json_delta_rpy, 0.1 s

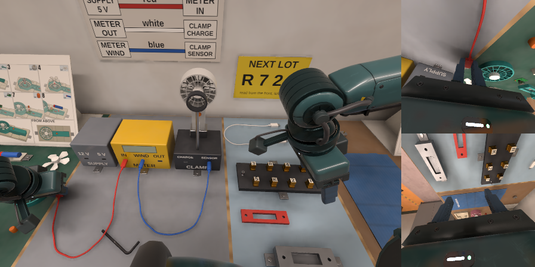R 284 -289 169, -6 -42 -91, 99 -12 0, 73. L 470 296 26, 43 1 -90, -3 100 -1, 16. Base. Camera 111 -18 495, 72 -16 -67, -21 -98 0

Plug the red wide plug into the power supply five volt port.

{"left": {"position": {"x": 2.1, "y": -14.1, "z": 7.9}, "rotation": {"roll": -0.1, "pitch": 0.0, "yaw": -2.5}, "grip": 0.00}}
